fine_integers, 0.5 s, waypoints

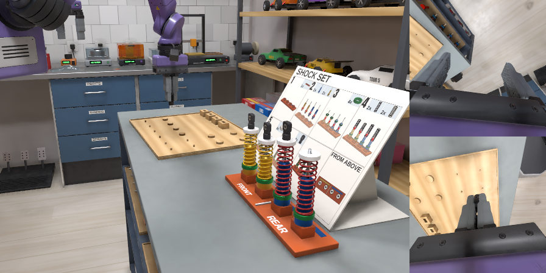R 413 -333 991, 0 0 -100, -81 59 0, 8. L 489 167 1153, 0 0 -100, 0 100 0, 94. Base. Camera -474 -966 1220, 82 48 -31, 50 -86 0
41292,-33261,99127,-14236,27976,41,810,48948,16653,115321,-8,-31411,19,9400,0,0,0

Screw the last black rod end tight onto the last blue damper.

32872,-52272,103280,-16213,26945,45,12,48979,16556,115321,-11,-31415,0,9400,-25,6,-1
